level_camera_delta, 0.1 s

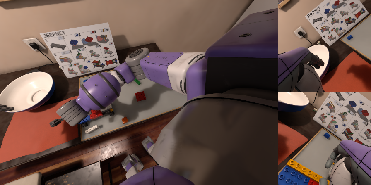R -277 496 181, -4 100 -2, -37 0 93, 14, tips 18 26 106, 17 67 108, 7 44 74, -10 40 66. L -526 365 68, 0 100 0, 19 0 -98, 96, tips 15 12 123, 21 -106 124, 4 -106 125, -13 -107 122. Base. Head -41 61. Camera 586, 0 87 49, 100 0 0

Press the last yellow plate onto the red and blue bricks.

R519504545496503508501t500499500i500500500m500500499r500500499 L500500500 B500500500
